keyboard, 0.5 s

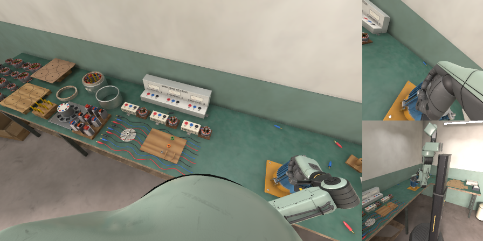R 498 741 236, 1 100 4, 35 -4 93, 0, tips 23 41 129, 25 68 130, 8 53 82, -14 49 73. Base. Head 19 54. Camera 923, 0 81 58, 100 0 0

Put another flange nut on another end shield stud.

> d11 r26 s4 z5 thumb 0 -2 0 index -1 5 0 middle 0 0 2 ring 0 -1 3
